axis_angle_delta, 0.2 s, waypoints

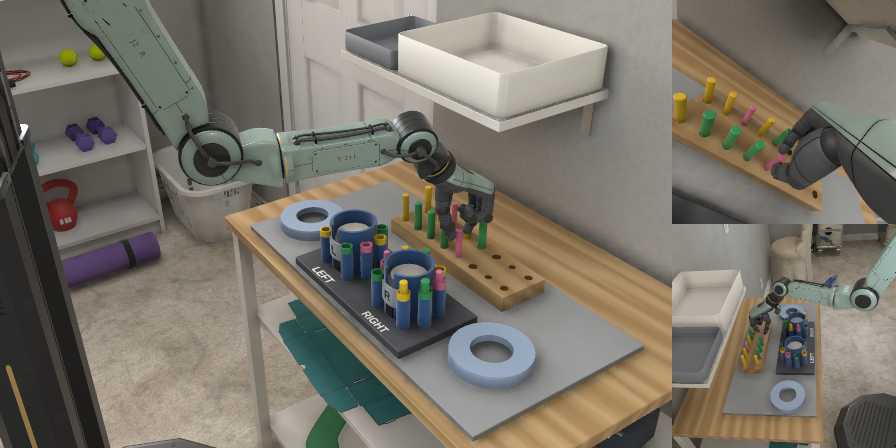R 685 76 107, 0 0 -100, 95 31 0, 8, tips 20 37 149, 21 75 150, 8 52 90, -13 48 80. Base. Camera 259 -1115 857, 13 85 -51, 98 -17 -4

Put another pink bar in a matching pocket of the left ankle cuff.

gripper: 0.3; thumb: 0.0 0.5 0.0; index: 0.0 -0.3 0.0; middle: 0.0 0.0 0.0; ring: 0.0 0.0 0.0
